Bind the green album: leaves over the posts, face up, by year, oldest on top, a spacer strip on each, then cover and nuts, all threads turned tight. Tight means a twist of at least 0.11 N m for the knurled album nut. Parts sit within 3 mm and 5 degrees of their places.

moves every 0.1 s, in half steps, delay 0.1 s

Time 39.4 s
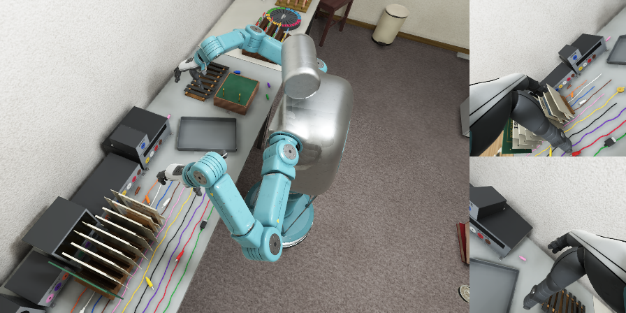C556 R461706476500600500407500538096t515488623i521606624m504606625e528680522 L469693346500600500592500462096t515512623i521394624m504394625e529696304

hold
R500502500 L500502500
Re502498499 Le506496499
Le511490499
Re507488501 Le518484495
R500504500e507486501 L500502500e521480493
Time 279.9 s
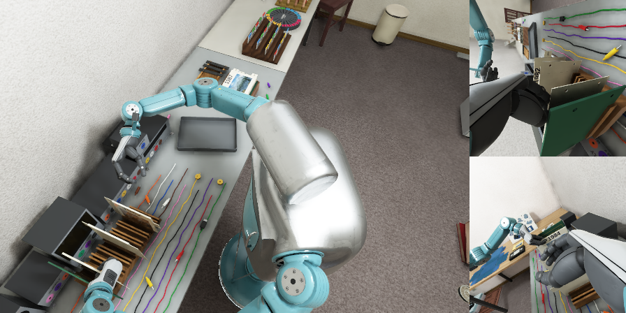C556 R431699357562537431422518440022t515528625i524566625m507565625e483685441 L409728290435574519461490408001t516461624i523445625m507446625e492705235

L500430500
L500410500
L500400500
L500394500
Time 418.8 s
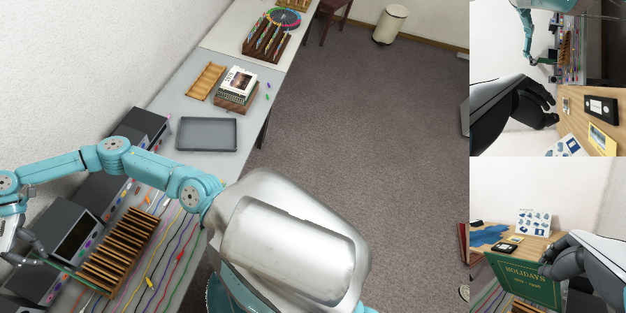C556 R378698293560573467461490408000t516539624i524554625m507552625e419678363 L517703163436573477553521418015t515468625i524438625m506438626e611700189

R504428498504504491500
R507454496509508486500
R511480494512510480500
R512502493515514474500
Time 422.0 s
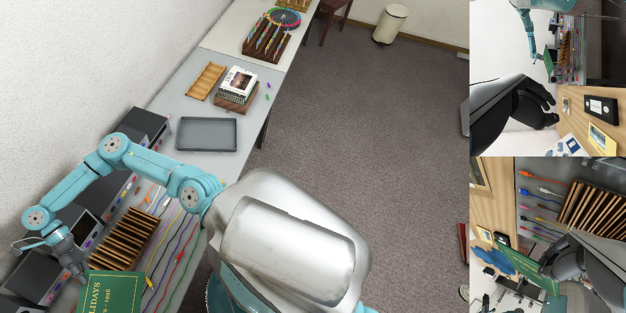C556 R405717282567494426513599503000t515539625i524553625m507552625e421678366 L517703163436573477553521418015t515468625i524438625m506438626e611700189

R508510498507506487500
hold
hold
hold
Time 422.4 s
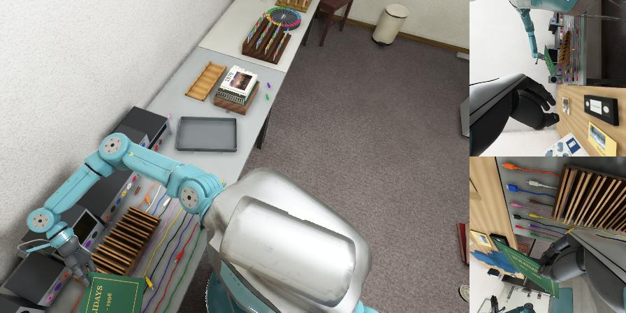C556 R407719281562492422523597508000t515539625i524553625m507552625e422679367 L517703163436573477553521418015t515468625i524438625m506438626e611700189

Rt501519493i498494498m499492497
Rt501518493i499494498m499493497
Rt501517493i499495498
Rt501517494m499494497
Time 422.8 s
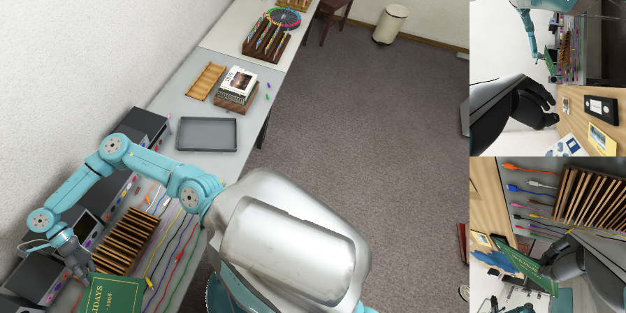C556 R407719281562492422522597508000t515538625i523553625m507552626e422679367 L517703163436573477553521418015t515468625i524438625m506438626e611700189

Rt501516494
hold
Ri499496499
Rm499495498 B498499500
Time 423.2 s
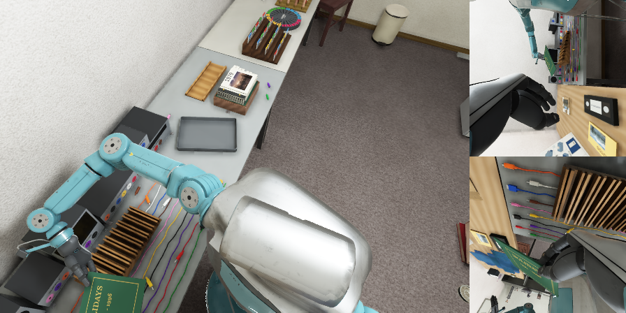C556 R407719281563492422522597508000t515538625i524553625m507552625e422679366 L517703163436573477553521418015t515468625i524438625m506438626e611700189

B494497499
B489495498
B485492497
B481490497
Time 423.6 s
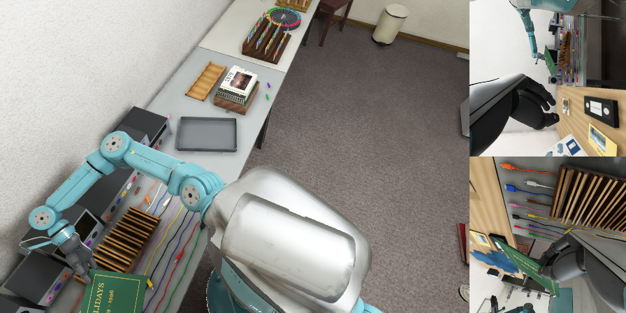C556 R408719284562492422522597508000t515538625i524553625m506552625e423679369 L517704165435573477553521418015t515468625i524438625m506438626e611700192

B478488496
B474487495
B470485495
B466483494
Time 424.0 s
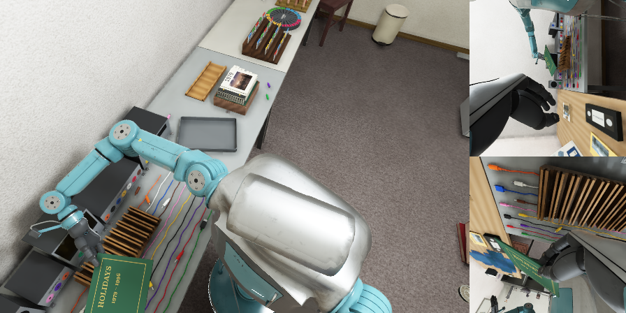C556 R410719296561492421523597508000t515538625i524553625m506552625e426679382 L518704176435573478552521417015t515468625i524438625m506438626e613700201

B463481493
R501500502 B459479493
B456478493
B453476492
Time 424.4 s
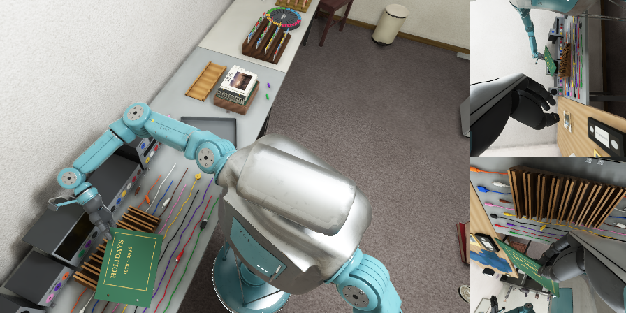C556 R415719317560492420523597507000t515538625i524553625m506552625e433679402 L521704195435573479550521416015t515468625i524438625m506438626e616700218

B450475491
B448474491
B445473490
B443471490
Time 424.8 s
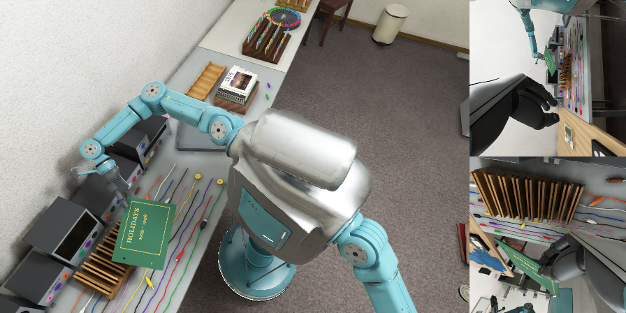C556 R422719344558492419523597507000t515538625i524553625m506552625e442679428 L525704219434573481548521415015t515468625i524438625m506438626e620700240

B441470490
B439469489
B438469489
B437469489
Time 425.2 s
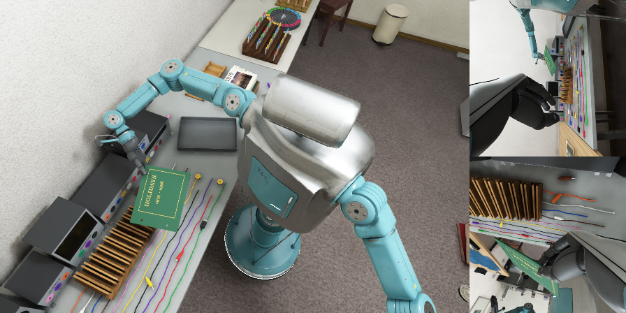C556 R432719376555492417523597506000t515538625i524553625m506552625e454679460 L530704248434573483545521413015t515468625i524438625m506438626e626700265

B436468489
B435467488
B435467488
B435467489
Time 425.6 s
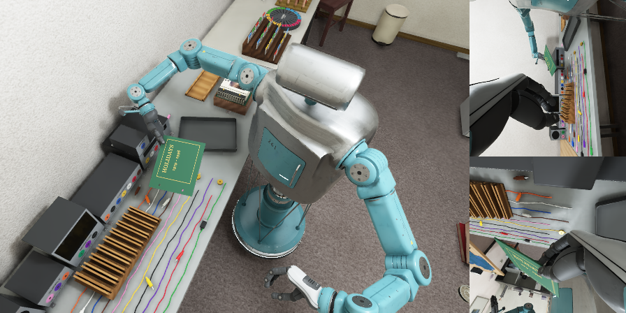C556 R443719411552492415523597505000t515538625i524553625m506552625e469679494 L537704279433573486542521412015t515468625i524438625m506438626e634700293

B435467489
B435468489
B435468488
B436468489
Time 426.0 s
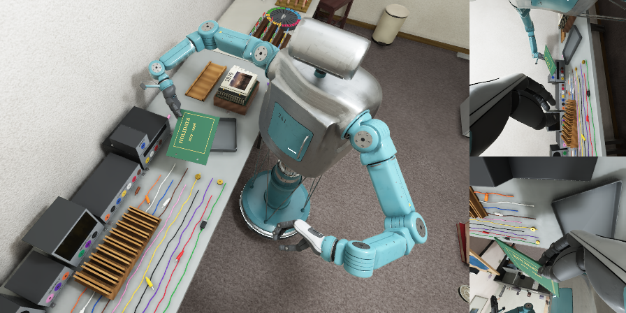C556 R456719446549492413523597504000t515538625i524553625m506552625e485679528 L545703311433573488539521410015t515468625i524438625m506438626e642700321

B438469489
B440470489
B442471490
B443471490
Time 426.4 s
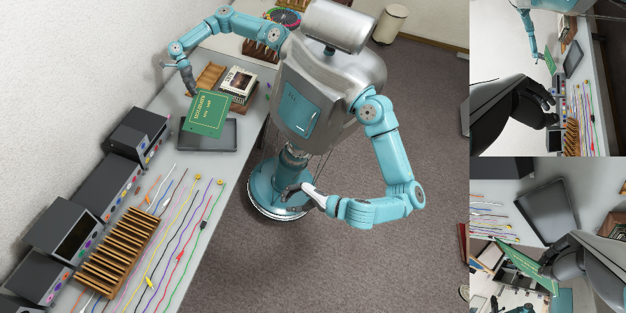C556 R470719479546492411524597503000t515538625i524553625m506552625e501679560 L554703341432573490536521409015t515468625i524438625m506438626e651700348

B445472490
B448474491
B451475492
B453476492
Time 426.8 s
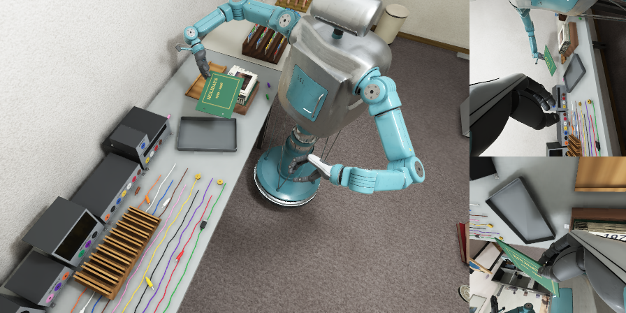C556 R483719508543492410524597502000t515538625i524553625m506552625e517679587 L563703368432573492533521408015t515468625i524438625m506438626e660700371

B456478492
B460480493
B463481493
B466483494
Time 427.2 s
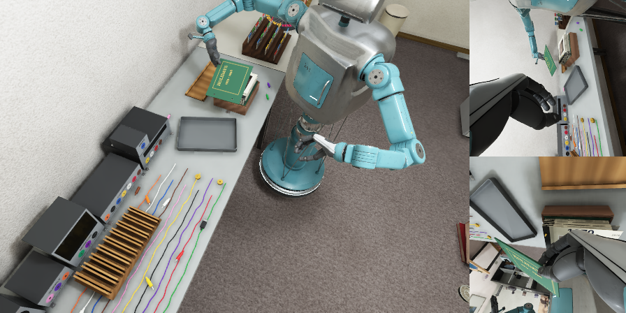C556 R494719530541492409524597502000t515538625i524553625m506552625e529679609 L570703388432573494531521407015t515468625i524438625m506438626e668700390

B470485495
B474487496
B478489496
B482491496
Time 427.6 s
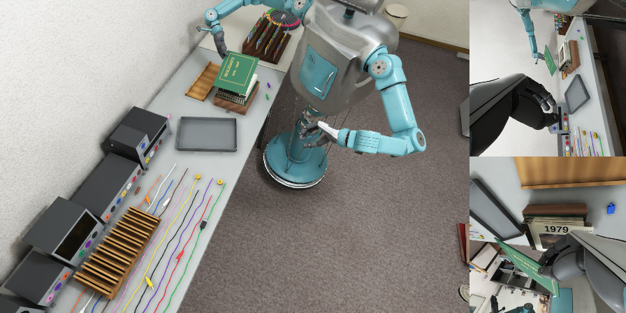C556 R502719546539492408524597502000t515538625i524553625m506552625e539679624 L576703402432573495529521407015t515468625i524438625m506438626e674700402

B486493497
B491495498
B495497499
hold
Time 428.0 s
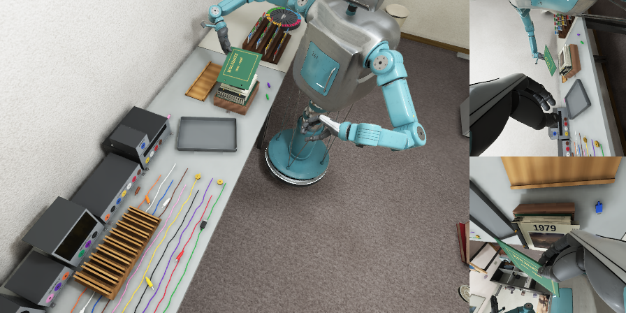C556 R506719553539492408524597501000t515538625i524553625m506552625e543679631 L579703409432573496528521406015t515468625i524438625m506438626e676700408

hold
R500508500498500501500
R499518503496500502500
R499532507496500505500
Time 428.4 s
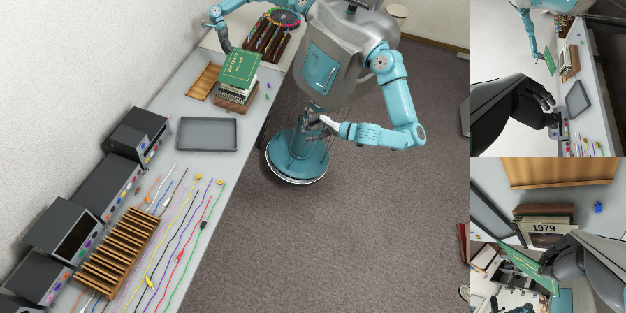C556 R506720553539492408523597501000t515538625i524553625m506552625e544679631 L579704409432573496528521406015t515468625i524438625m506438626e676700409

R499544510494500506500
R497552511494500506500
R499552510494500506500
R499544507496500505500
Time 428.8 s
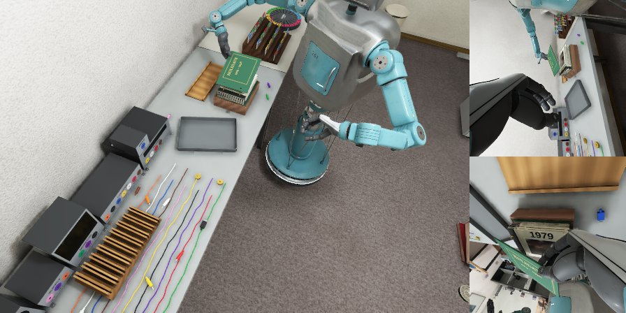C556 R505728555539490409520598498000t515538625i524553625m506552625e543682631 L579703410432573496528521406015t515468625i524438625m506438626e676700409

R498530505496500505500
R499516503
hold
hold
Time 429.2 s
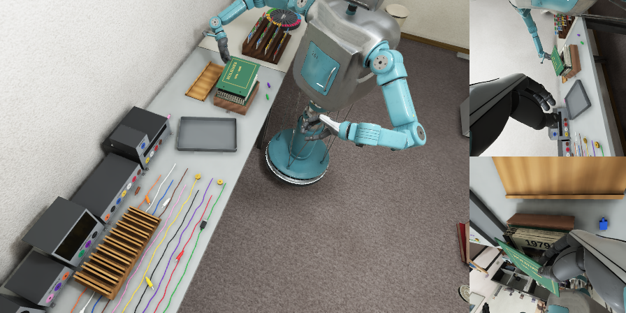C556 R505735557540489409517598495000t515538625i524553625m506552625e543686629 L579703410432573496528521406015t515468625i524438625m506438626e676700409

hold
R501502502
R501504502500500500500
R500506500
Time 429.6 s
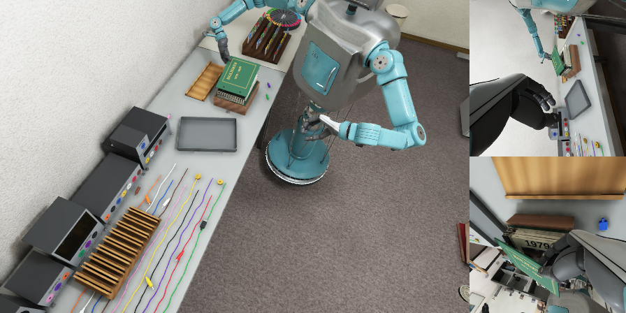C556 R505736557540489409517598495000t515538625i524553625m506552625e543686629 L579703410432573496528521406015t515468625i524438625m506438626e676700409

R500508500
R500510500
R502512499
R502512499499498498500
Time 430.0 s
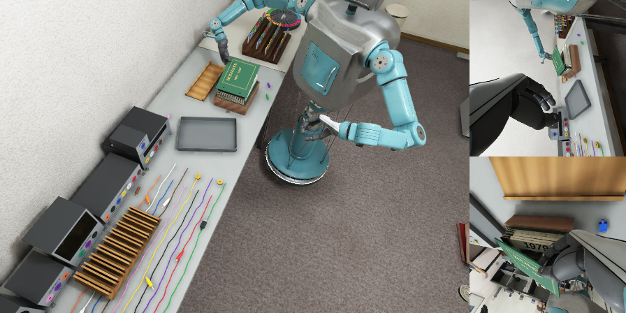C556 R505738557540489409516599495000t515538625i524553625m506552625e543686629 L579703410432573496528521406015t515468625i524438625m506438626e676700409

R500510500499496498500
R500506500500502500500
R500504500501508502500
R501502502500504500500
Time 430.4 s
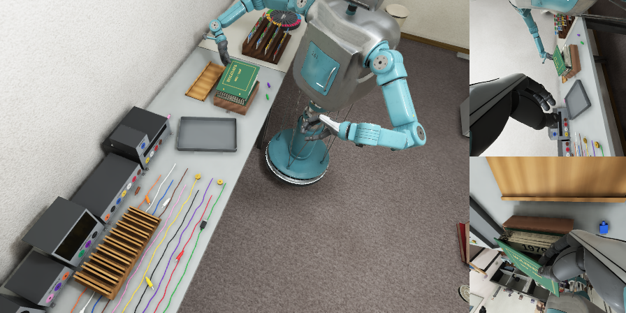C556 R505740557539489409517598495000t515538625i524553625m506552625e543688628 L579704410432573496528521406015t515468625i524438625m506438626e676700409

R500502500499496498500
hold
R500502500500500500500
hold
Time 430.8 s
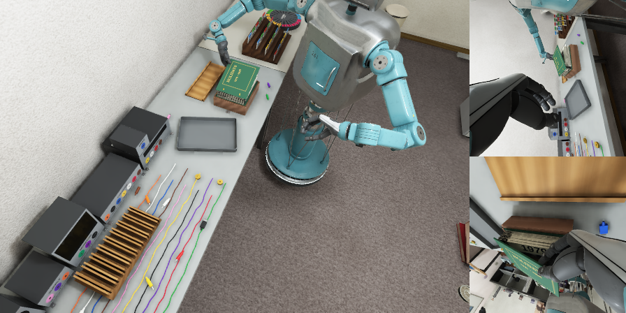C556 R505740557540489409517598496000t515538625i524553625m506552625e543688628 L579704409432573496528521406015t515468625i524438625m506438626e676700409

R500500500
hold
hold
R500500500506500503500t501515495m500496499
R500502500515500508500t501512496i499497499m500497499
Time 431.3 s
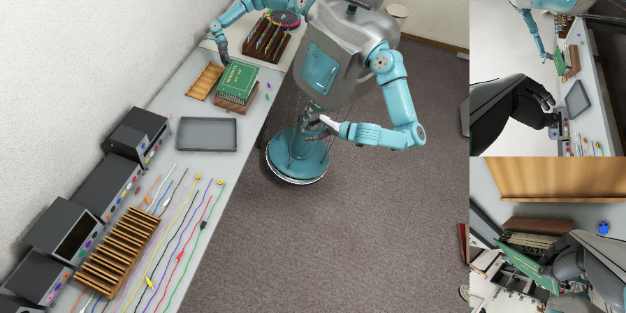C556 R505740557539490409517599496000t515538625i524553625m506552625e543688628 L579703410432573496528521406015t515468625i524438625m506438626e676700409

R500504500525500512500t501511496i499498499m500498499
R500506500533500514500t501509497
R500504500535500515500t501508497i500499499
R501504497536500517500t501507498
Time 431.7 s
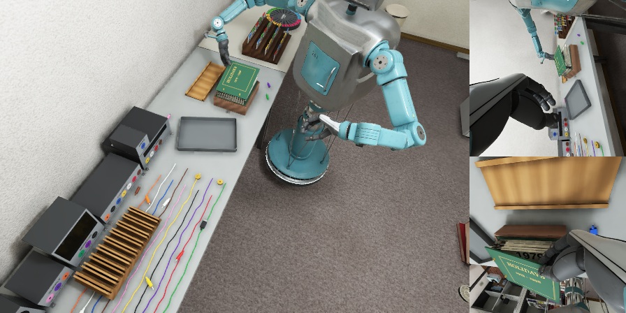C556 R505742557539512409508598516000t515539624i523554625m506554626e543684630 L579703410432573496528521406015t515468625i524438625m506438626e676700409

R500504496536500517500t501506498i500498500m500497499
R502504495538500516500
R502504495537502514500t501505499
R502502495534502513500
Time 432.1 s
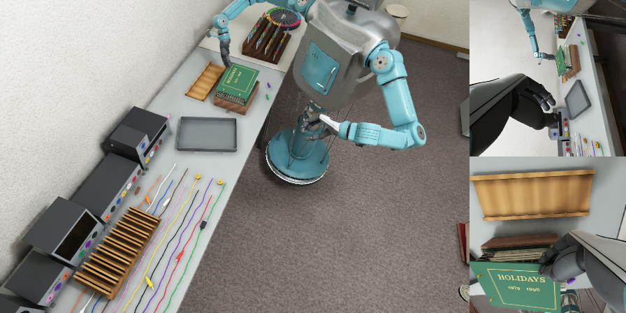C556 R505744557536541416496591542000t514539624i524555626m506555626e543680631 L579703410432573496528521406015t515468625i524438625m506438626e676700409

R510500497526506511500
R518500499517512507500t502504499
R526500502508516502500
R530498502503520501500
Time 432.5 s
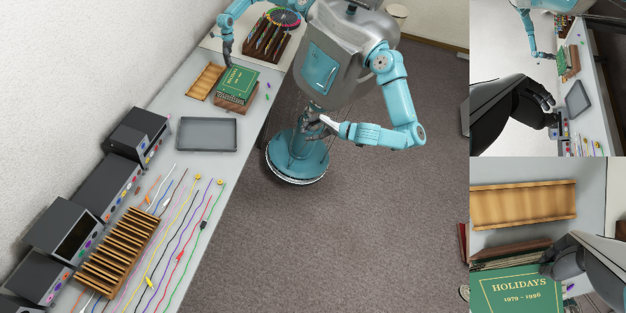C556 R507745557527557422494582557001t515539624i524555626m507556627e543678632 L579703410432573496528521406015t515468625i524438625m506438626e676700409

R536498503502522499500t500504499
R539498504501520497500
R536498503501518497500
R530500502501514497500t498504499i499497499
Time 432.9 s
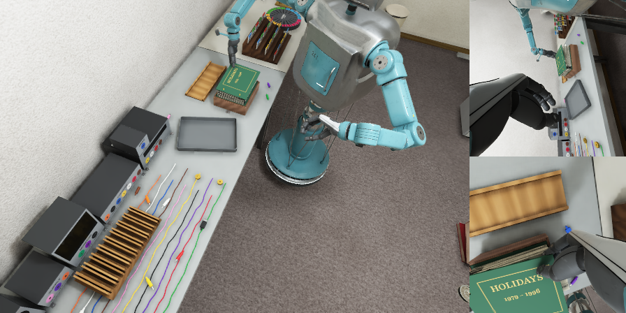C556 R512744558515557419502582558003t518538625i525556626m507555627e547673635 L578704410432573496528521406015t515468625i524438625m506438626e676700409

R523502501501508497500t499502500i500499500m500499500
Rt500501500i500501500m500501500
Rt500500499i500502500m500502500
Rt500499500i500502500m500503500
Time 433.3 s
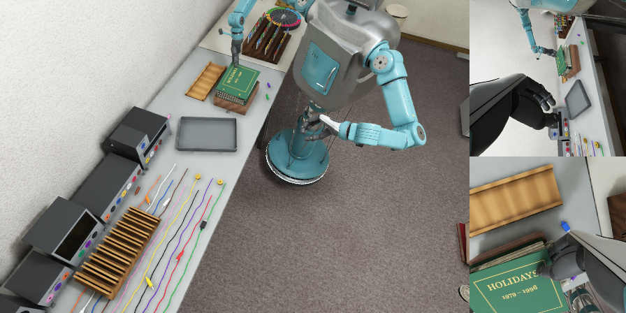C556 R515744558510557419505581558005t518537626i525557626m507556627e549671637 L579703410432573496528521406015t515468625i524438625m506438626e676700409

Rt500498500i500503500m500503500
Rt499494500i500505500m500507500
Rt498496499i499504499m500504499
Rt498498499
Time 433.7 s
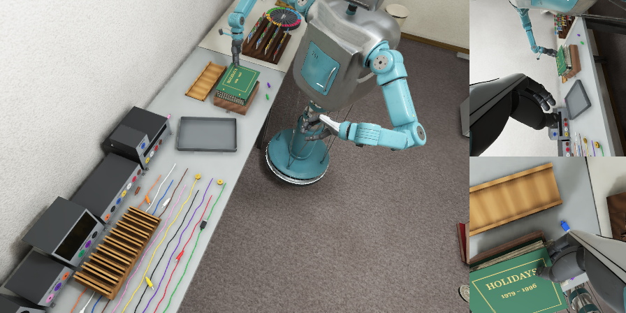C556 R515744558511557419506581558012t518534625i525562626m507561627e549671637 L579703410432573496528521406015t515468625i524438625m506438626e676700409

Ri499500499m500499499
Rt499500500i500499500
R499500503t499500500i500498500m500498499
R496500505
R496500509m499498499
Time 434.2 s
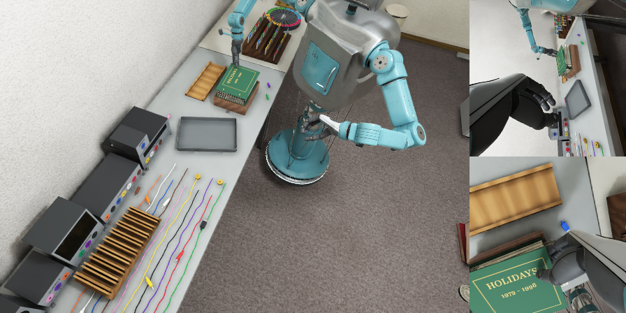C556 R515744558511557419506581558014t516532624i524562626m507562626e549671637 L579703410432573496528521406015t515468625i524438625m506438626e676700409

R498500513m499498499
R501500518
R503498523m500498499
R506496524
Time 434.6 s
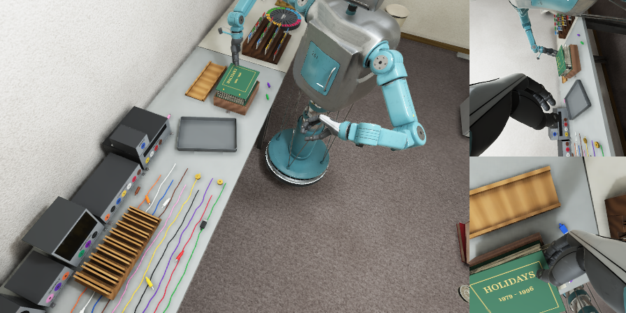C556 R515744561511557419506581558013t516533624i524561625m506561625e550669638 L579703410432573496528521406015t515468625i524438625m506438626e676700409

R507494521m501500500
R505490513
R504486507
R501490502m500501500
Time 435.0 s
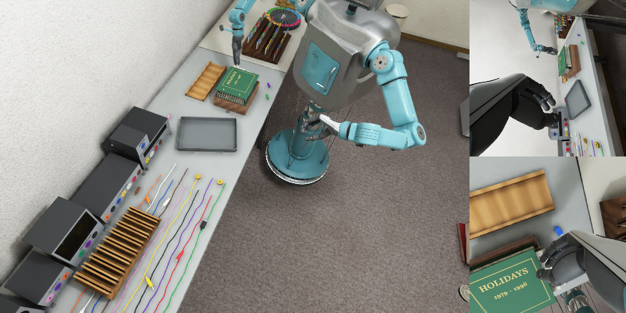C556 R516742565511557419506581558013t515533624i524561625m507560625e553665640 L579703410432573496528521406015t515468625i524438625m506438626e676700409

hold
hold
R498492496t500497500i500503500m500503500
R498482492501496502500t500492500i500508500m500509500
R493478483503490505500t500489500i500511500m500511500
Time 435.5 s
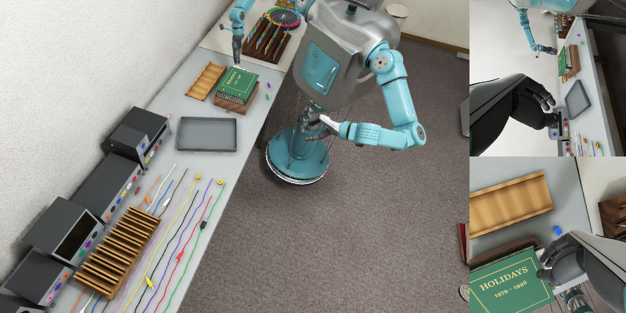C556 R516741565511557419506581558014t515532624i524561625m507561625e553664640 L579703410432573496528521406015t515468625i524438625m506438626e676700409

R490478473505484509500
R487484459509478513500
R484488450511472517500
R480492442512470518500
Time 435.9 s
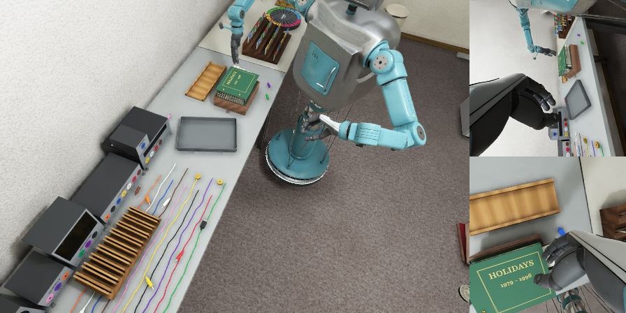C556 R514737560516561423494579561035t515522624i524572625m507572625e550669638 L579703410432573496528521406015t515468625i524438625m506438626e676700409

R479496441512468518500
R480500438512468518500e453546446
R480500438512468518500e455540442
R481498440511468521500
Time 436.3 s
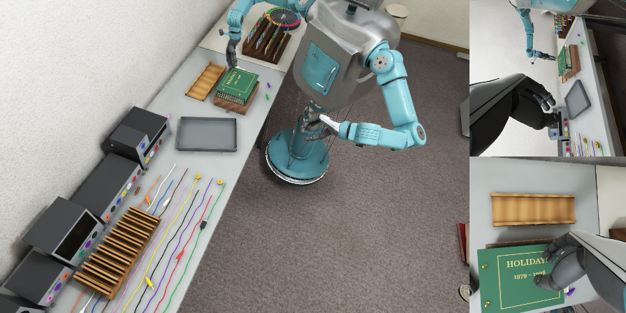C556 R510736548524571434469571564036t515521624i524572625m507572625e540680628 L579703410432573496528521406015t515468625i524438625m506438626e676700409

R483498439511468521500
R483500439512468518500
R483500439512468518500
R483500439512466518500
